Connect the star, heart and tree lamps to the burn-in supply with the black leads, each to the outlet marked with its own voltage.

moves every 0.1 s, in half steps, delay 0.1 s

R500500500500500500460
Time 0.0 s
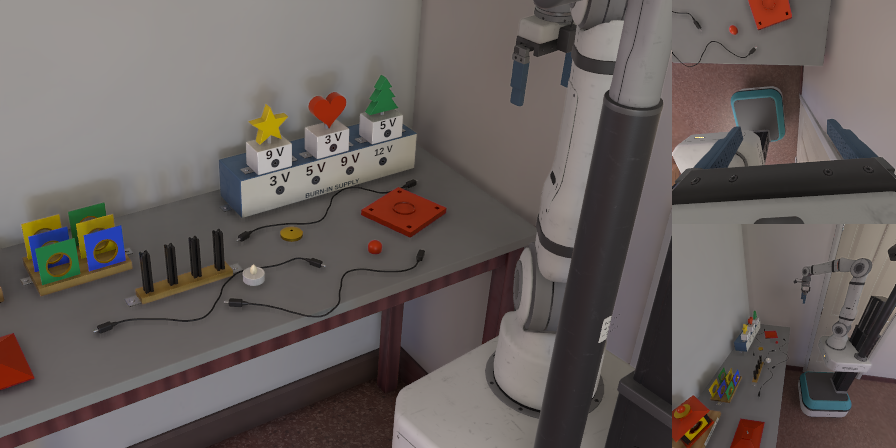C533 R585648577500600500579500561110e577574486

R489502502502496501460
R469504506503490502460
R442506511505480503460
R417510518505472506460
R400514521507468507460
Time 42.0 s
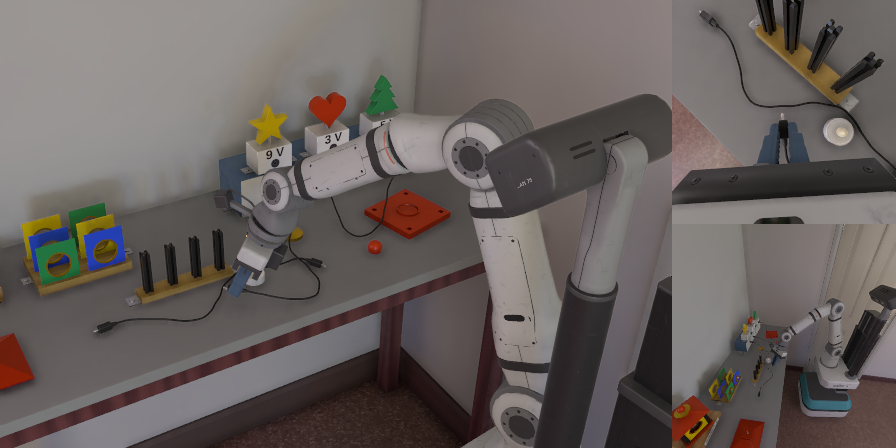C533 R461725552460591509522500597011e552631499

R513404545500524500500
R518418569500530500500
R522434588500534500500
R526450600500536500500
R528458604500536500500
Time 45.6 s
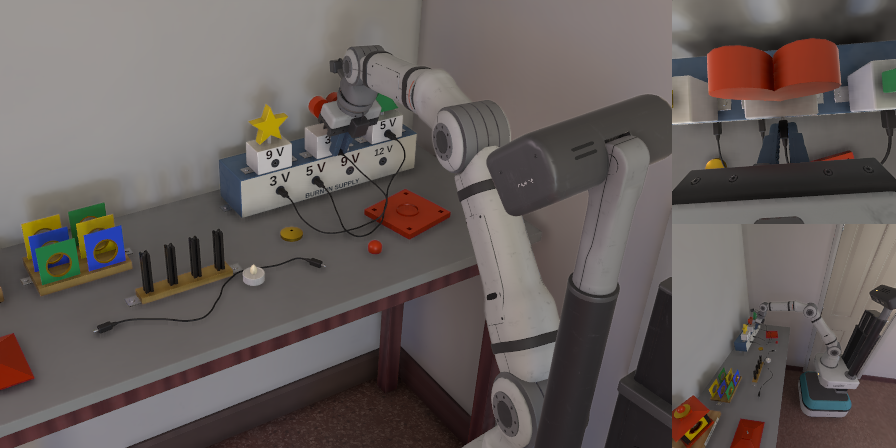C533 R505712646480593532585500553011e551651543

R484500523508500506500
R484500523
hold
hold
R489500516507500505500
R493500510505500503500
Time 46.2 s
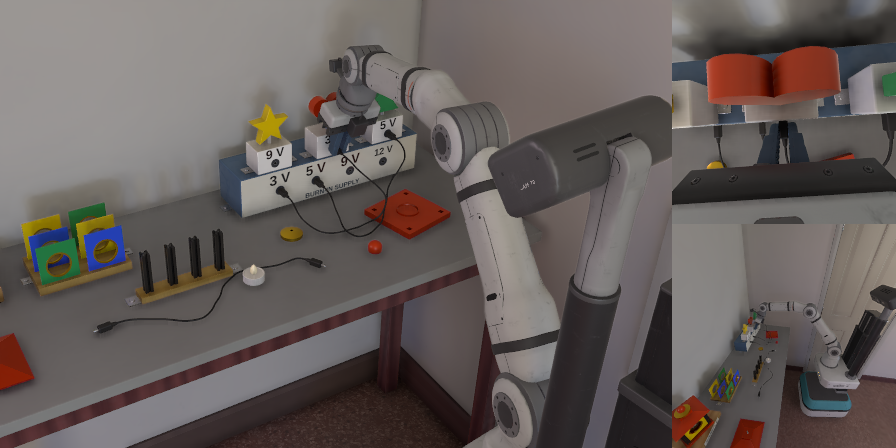C533 R504712646480593532585500552011e551651543

R498500503503498502500
R501498498502498501500
R502498497500500500500
hold
hold
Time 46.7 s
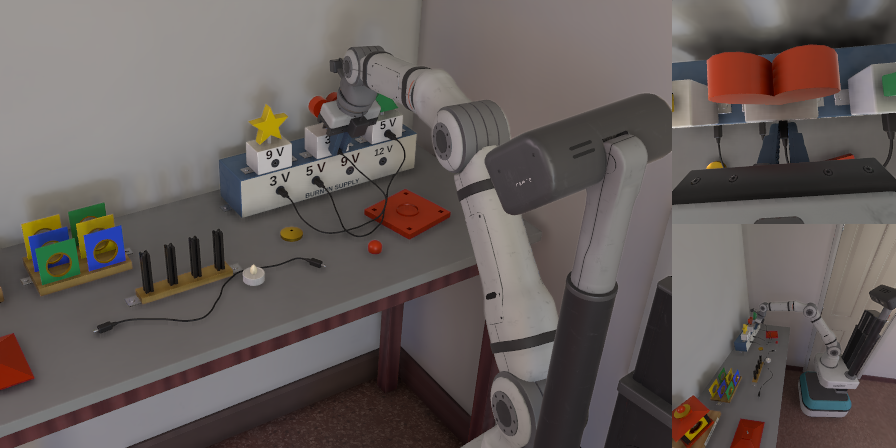C533 R504712646479592533585500553011e552650542

R502498497500500500516
hold
hold
hold
hold
hold
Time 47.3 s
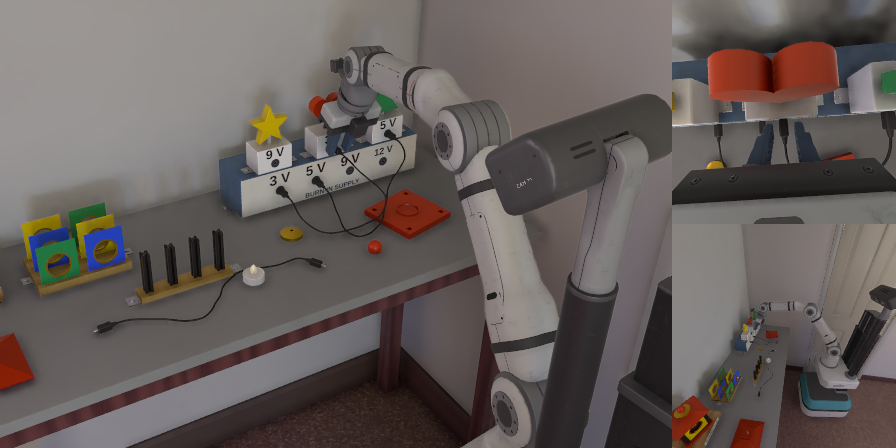C533 R504712646479592533585500553027e552650542

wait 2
R506490487500498500500
R514476473500496500500
R514460451500490500500
R505458433500484500500
R477468421500476500500
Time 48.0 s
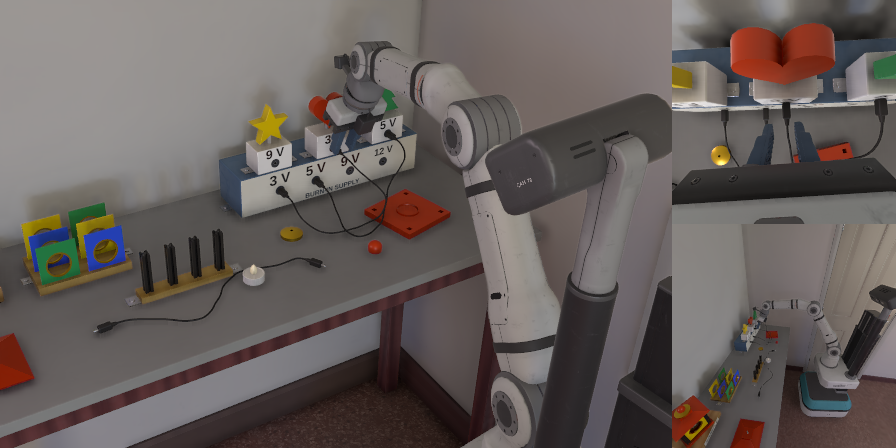C533 R506706637477592531581500558027e555643533

R447482415500468500500
R426496417500464500500
R423500418501464503500
R422502419499464502500
R422502419500464500500
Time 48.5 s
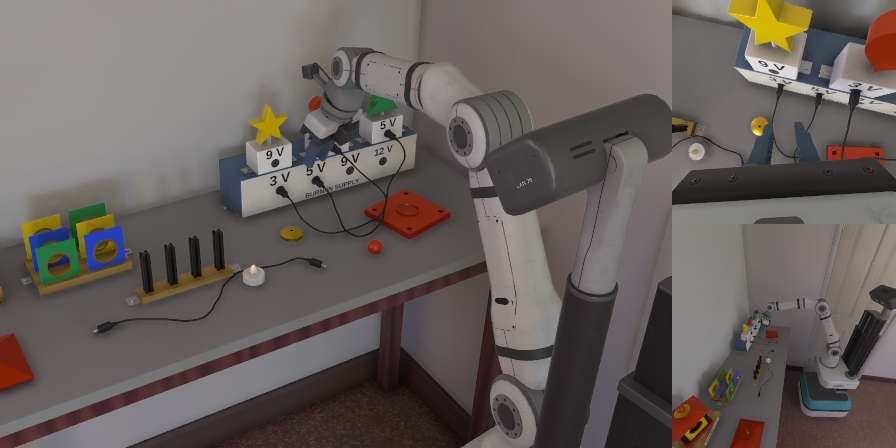C533 R489704615468592523559500581027e554637522

R419502420499464502500
R422502419501464503500
R422504419501464503500
R420502418499466502500
R422502419499466502500
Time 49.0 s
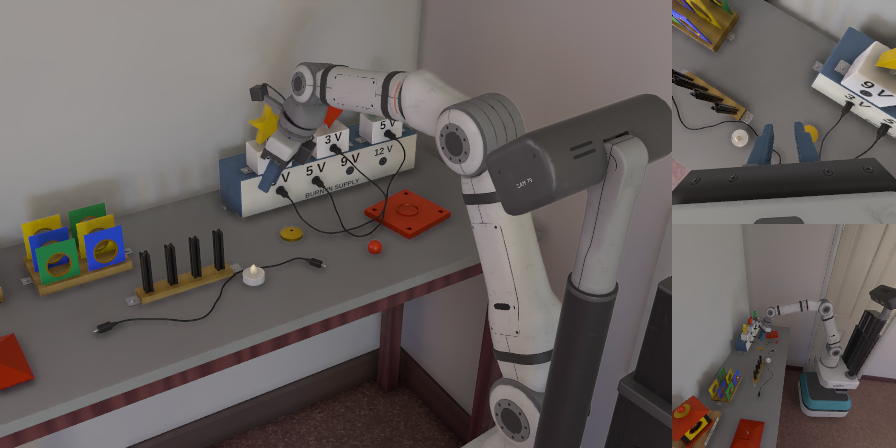C533 R468704593461591512530500595027e549636516

R422504419499464502500
R422504419501464503500
R421502421501464503500
R421500421499464502500
R422502419499464502500
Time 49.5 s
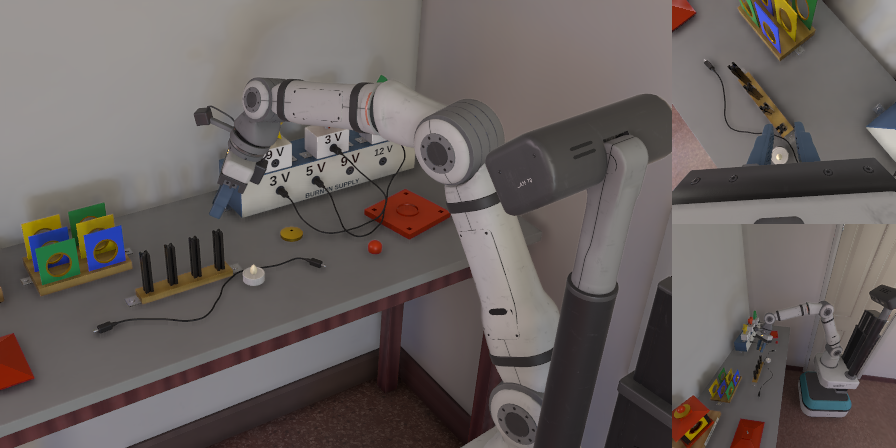C533 R447705572458591499498500600027e541638513

R421504421499466502500
R424504421499466502500
R423510422499464502500
R425516422498464503500
R429532427498466503500
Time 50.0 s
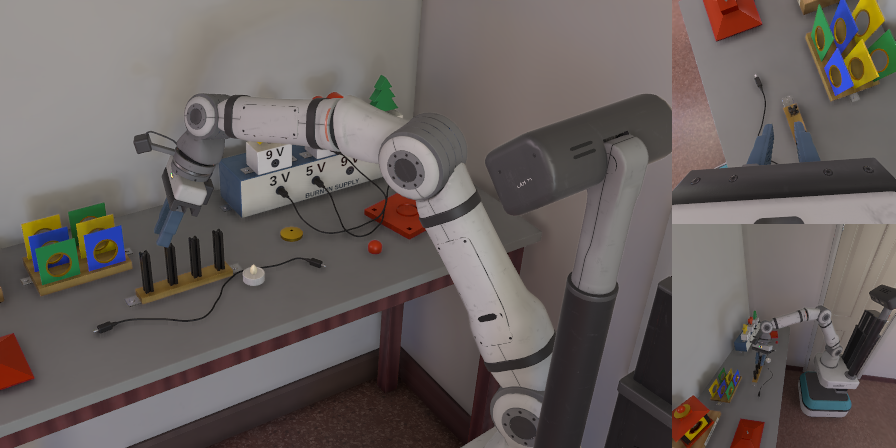C533 R426707551460590485466501594027e528644512

R436550434499466502500
R447568444499470502500
R457576456499474502500
R472566471499482502500
R482550480499488502500
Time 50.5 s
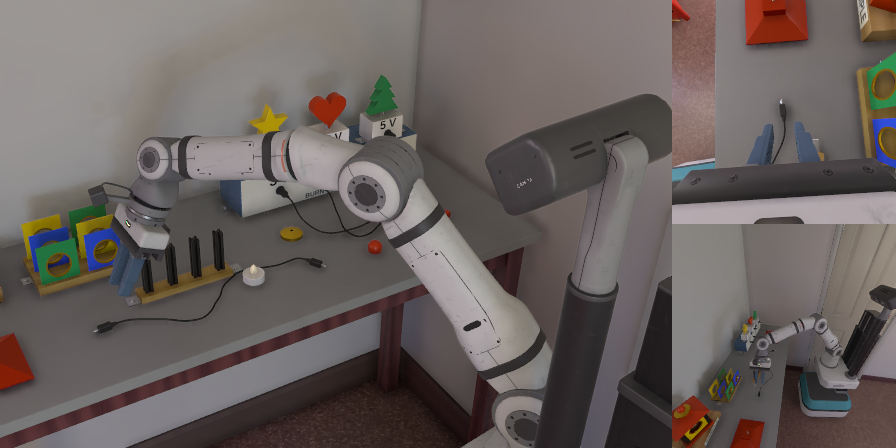C533 R413724538464590474443501582027e516653512

R494524491
hold
R500500500
hold
R500502500
R495512497
